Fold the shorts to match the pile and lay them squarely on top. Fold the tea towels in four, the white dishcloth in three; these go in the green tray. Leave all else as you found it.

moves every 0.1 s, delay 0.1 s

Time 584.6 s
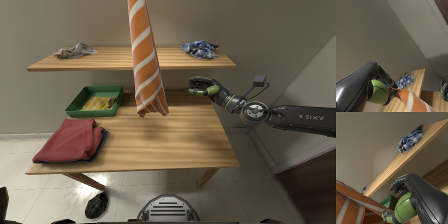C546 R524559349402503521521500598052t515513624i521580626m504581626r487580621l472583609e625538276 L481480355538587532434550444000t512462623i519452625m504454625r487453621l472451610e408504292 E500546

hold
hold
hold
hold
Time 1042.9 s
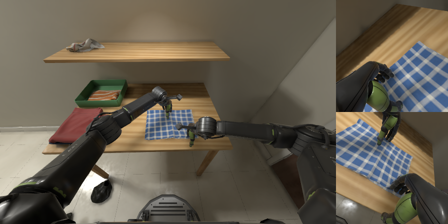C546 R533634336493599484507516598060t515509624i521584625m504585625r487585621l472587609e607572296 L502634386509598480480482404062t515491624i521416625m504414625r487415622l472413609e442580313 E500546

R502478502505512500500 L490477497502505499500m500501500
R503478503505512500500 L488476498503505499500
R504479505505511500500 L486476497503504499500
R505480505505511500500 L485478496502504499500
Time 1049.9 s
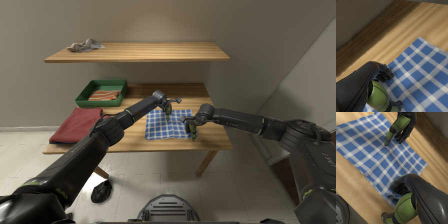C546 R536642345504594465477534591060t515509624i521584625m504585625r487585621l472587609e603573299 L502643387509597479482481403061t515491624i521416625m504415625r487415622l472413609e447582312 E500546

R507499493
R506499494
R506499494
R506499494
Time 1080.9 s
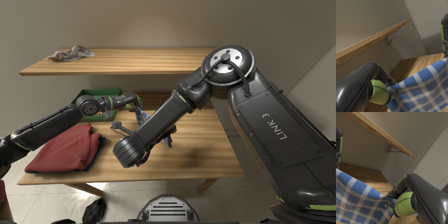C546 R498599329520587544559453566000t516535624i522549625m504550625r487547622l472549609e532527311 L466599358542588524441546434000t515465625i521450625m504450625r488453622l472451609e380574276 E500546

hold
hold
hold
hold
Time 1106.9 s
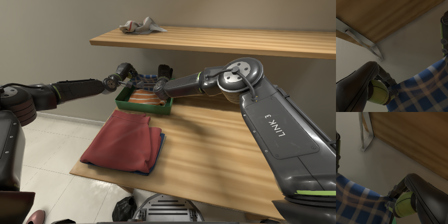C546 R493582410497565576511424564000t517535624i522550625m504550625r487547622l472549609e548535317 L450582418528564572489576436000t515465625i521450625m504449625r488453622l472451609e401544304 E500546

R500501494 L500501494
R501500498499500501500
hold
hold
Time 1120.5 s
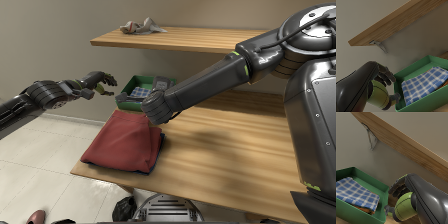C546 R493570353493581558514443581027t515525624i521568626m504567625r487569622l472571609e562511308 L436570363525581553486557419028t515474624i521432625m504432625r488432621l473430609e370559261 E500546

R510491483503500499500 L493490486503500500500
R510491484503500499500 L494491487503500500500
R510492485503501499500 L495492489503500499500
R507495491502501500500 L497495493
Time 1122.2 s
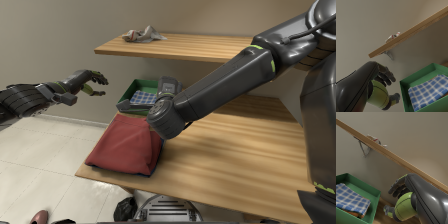C546 R498564345495578562514439578027t515525624i521568626m504567625r487569622l472571609e564505305 L432564357526578557487562422028t515474624i521432625m504432625r488432621l473430609e368553253 E500546

R501479499e499480500 L501479499e500480499
R501480499e499480500 L501479499e500480499
R501480499e499480500 L501480499e500480499
R501480499e499480500 L501479499e500480499
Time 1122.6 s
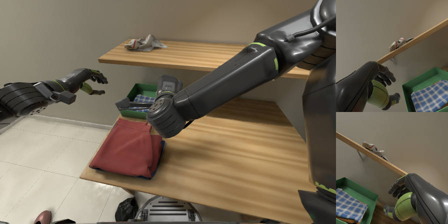C546 R498563345495578562514439578027t515525624i521568626m504567625r487569622l472571609e564505305 L432563357526578558487562423028t515474624i521432625m504432625r488432621l473430609e368553252 E500546

R501480499e499481501 L501479499e500480499
R501479499e499480501 L501479499e500479500
R501478499e499479500 L502479499e500479500
R501478499e499479500 L502478499e500479500
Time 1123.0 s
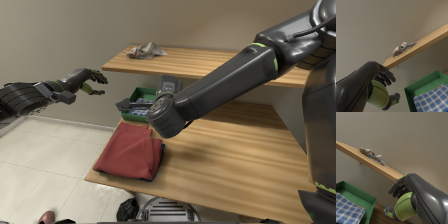C546 R498564345495578562514439578027t515525624i521568626m504567625r487569622l472571609e564505305 L432564357526578557487562422028t515474624i521432625m504432625r488432621l473430609e368553252 E500546

R501479499e499480500 L501479499e500479499
R501480499e499481501 L501479499e500480499
R501480499e499480501 L501478499e500480499
R501479499e499479500 L501478499e500479499
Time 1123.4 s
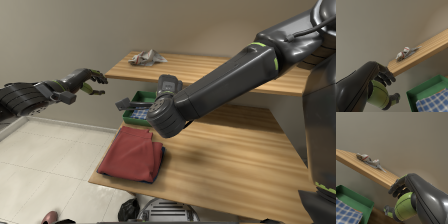C546 R498564345495578562514439578027t515525624i521568626m504567625r487569622l472571609e564505305 L432564357526578558487562422028t515474624i521432625m504432625r488432621l473430609e368553252 E500546

R501478499e500479500 L501478499e500479499
R501479498e499481500 L501479498e500480499
R501482498e499482501 L501482498e500481499
R502487499e497485503 L501487499e500482499
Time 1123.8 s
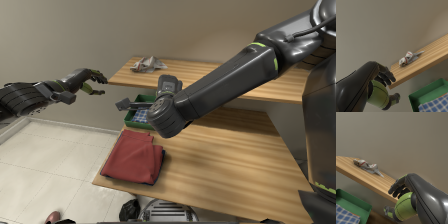C546 R498563345494578562514439578027t515525624i521568626m504567625r487569622l472571609e564505305 L432564356526578557487562422028t515474624i521432625m504432625r488432621l473430609e368553252 E500546

R502493499 L501492499e500489499
R501498499
hold
hold
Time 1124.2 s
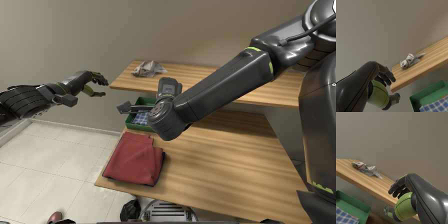C546 R498566345495578562514439578027t515525624i521568626m504567625r487569622l472571609e563507305 L432566356526578557487562422028t515474624i521432625m504432625r488432621l473430609e368554251 E500546

hold
hold
R502498499
R503499499 B500500502
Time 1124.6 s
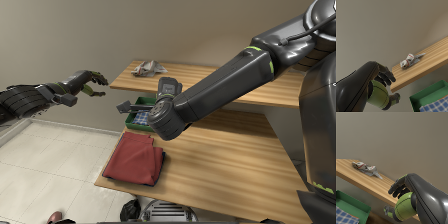C546 R498565345495578563514439578027t515525624i521568626m504567625r487569622l472571609e563507306 L432565356526578558487562422028t515474624i521432625m504432625r488432621l473430609e368554252 E500546

R505499499500501500500 B500500505
R507499499 B500500507
R508498498500502500500 B500500509
R510498498500503500500 B501500511
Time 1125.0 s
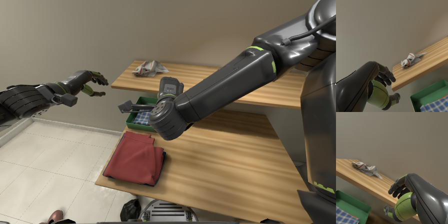C546 R500565345495578562515439578027t515525624i521568626m504567625r487569622l472571609e564507305 L432565356526578557487562422028t515474624i521432625m504432625r488432621l473430609e368554251 E500546

R511499498500503500500 B501500513
R513499499500503500500 B500500515
R514499499501503500500 B500499517
R515498497501504500500 B501499518
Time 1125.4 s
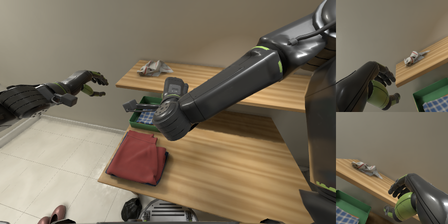C546 R505565344498578563518439577027t515525624i521568626m504567625r487569622l472571609e567507305 L432565356526578557487562422028t515474624i521432625m504432625r488432621l473430609e368554250 E500546

R517498497500504500500 B501500519
R518499498500504500500 B501500521
R517499497500504500500 B501500522
R517499496500505500500 L501499499 B501500522
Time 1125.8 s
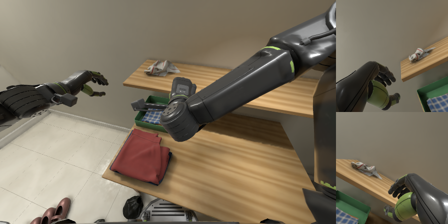C546 R512565344502578563523438575027t515525624i521568626m504567625r487569622l472571609e571507304 L432565356526578558487562423028t515474624i521432625m504432625r488432621l473430609e368554251 E500546

R518499496500505500500 B500500522
R519499495500505500500 B500499523
R519499495500505500500 B501499523
R519499495500504500500 B501500523
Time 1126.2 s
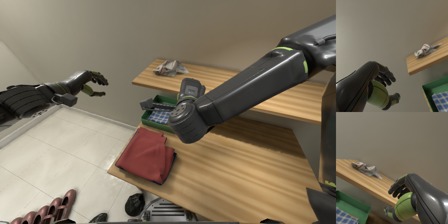C546 R520565342507578563528438573027t515525624i521568626m504567625r487569622l472571609e575506303 L432565356526578558487562422028t515474624i521432625m504432625r488432621l473430609e368554251 E500546

R518499496500504500500 B501500523
R516499495500505500500 B501500522
R516499494500505500500 B501500521
R516499494500504500500 B501500520
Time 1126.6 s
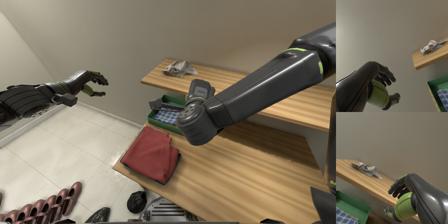C546 R527565340511578562533439571027t515525624i521568626m504567625r487569622l472571609e579506302 L432565356526578557487562422028t515474624i521432625m504432625r488432621l473430609e368554251 E500546

R515499495500504500500 B500499518
R514499495500504500500 B500499517
R513499495500503500500 B501500515
R511499496500502500500 B501500514
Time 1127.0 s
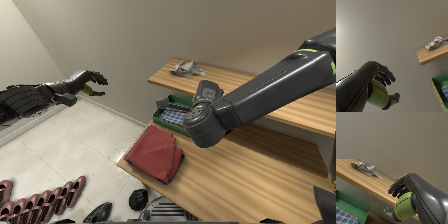C546 R533565338514578561537438569027t515525624i521568626m504567625r487569622l472571609e582506301 L432565356526578558487562423028t515474624i521432625m504432625r488432621l473430609e368554251 E500546

R508500497500502500500 B500500512
R507499496500502500500 B500500509
R506499496500502500500 B500500507
R505499497 B500500505
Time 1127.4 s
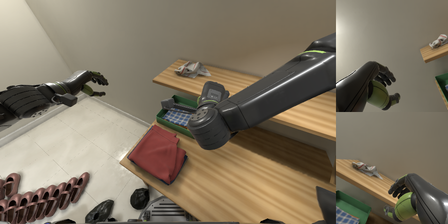C546 R536565337516578561539439568027t515525624i521568626m504567625r487569622l472571609e584507299 L432565356526578557487562422028t515474624i521432625m504432625r488432621l473430609e368554251 E500546

hold
R502499499
hold
hold
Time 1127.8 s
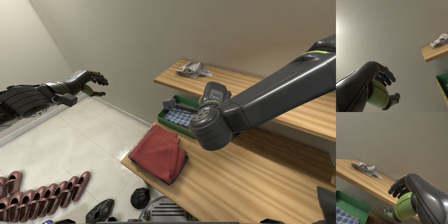C546 R537565337517578561540439568027t515525624i521568626m504567625r487569622l472571609e584507299 L432565356526578557487562422028t515474624i521432625m504432625r488432621l473430609e368554252 E500546

hold
R505494507498498501500t500493500i500507500m500508500r500507500l500507500e511493489
R509489516496496501500e523492481
R511487519495496501500
R511488519495496501500
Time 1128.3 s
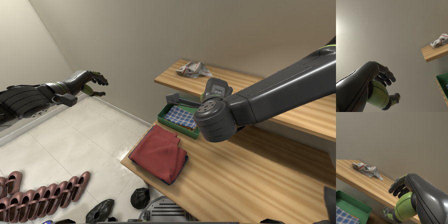C546 R539563342514580558538442572040t515520624i521574626m504574625r487575622l472577609e593505293 L432565356526578558487562423028t515474624i521432625m504432625r488432621l473430609e368554252 E500546

R511487521495495501500
R511487522495495501500
R511488523495495502500
R511489525494494502500
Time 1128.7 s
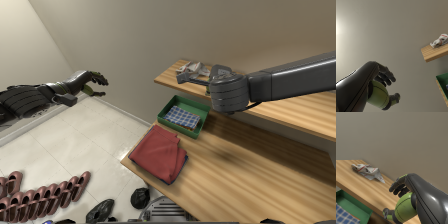C546 R543558352509585551533449579042t515518624i521575626m504575625r487575622l472577609e602507287 L432565356526578557487562422028t515474624i521432625m504432625r488432621l473430609e368554252 E500546

R512491527494494502500
R512493528494494502500
R512496529493494501500
R512497531492493500500
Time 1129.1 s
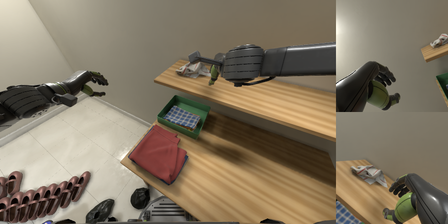C546 R548555364503590543527458587042t515518624i521575626m504575625r487575622l472577609e607511285 L432565356526578558487562422028t515474624i521432625m504432625r488432621l473430609e368554252 E500546

R512498532492493500500e498503504
R512498533492493501500
R511498533492493501500
R510498533492493500500
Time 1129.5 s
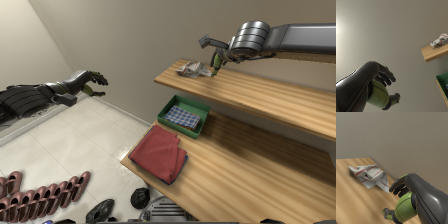C546 R553555378498595530517471594042t515518624i521575626m504575625r487575622l472577609e606513288 L432565356526578558487562422028t515474624i521432625m504432625r488432621l473430609e368554252 E500546

R509498533492493500500
R508499532492493500500
R507499529492494500500
R506499526493495500500
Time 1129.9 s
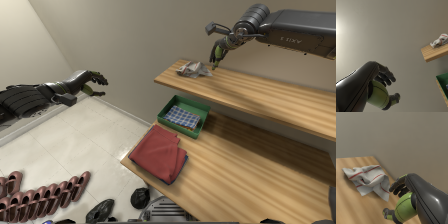C546 R557555393496599516507484598042t515518624i521575626m504575625r487575622l472577609e598516297 L432565356526578557487562422028t515474624i521432625m504432625r488432621l473430609e368554251 E500546

R505501523495495499500
R505504522496496499500
R504509520496497499500
R502513519497497499500
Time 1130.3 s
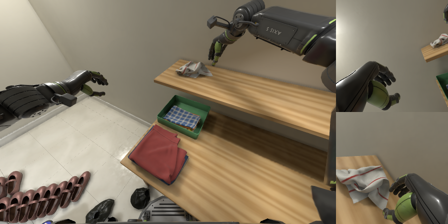C546 R559557403495600507500493600042t515518624i521575626m504575625r487575622l472577609e588521306 L432565356526578558487562422028t515474624i521432625m504432625r488432621l473430609e368554251 E500546

R502516519497497499500
R501515516498497499500
R501509508
R502502501500500500500
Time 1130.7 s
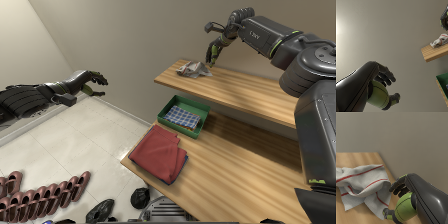C546 R559564411496600502495498600042t515518624i521575626m504575625r487575622l472577609e578527312 L432565356526578557487562422028t515474624i521432625m504432625r488432621l473430609e368554251 E500546

hold
hold
hold
hold
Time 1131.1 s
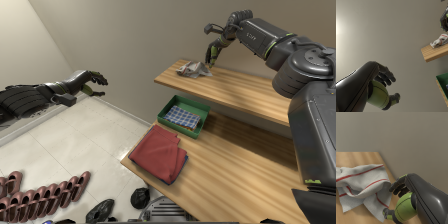C546 R560564411496600502495498600042t515518624i521575626m504575625r487575622l472577609e577528312 L432565356526578558487562423028t515474624i521432625m504432625r488432621l473430609e368554251 E500546

hold
R500500498
hold
hold
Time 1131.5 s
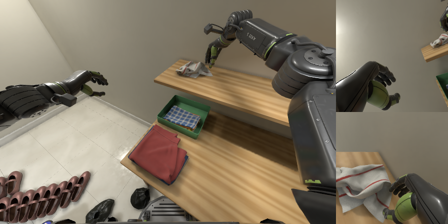C546 R559564411496600502495498600042t515518624i521575626m504575625r487575622l472577609e577528312 L432565356526578557487562422028t515474624i521432625m504432625r488432621l473430609e368554251 E500546

hold
R501505498
R501511499
R500513499
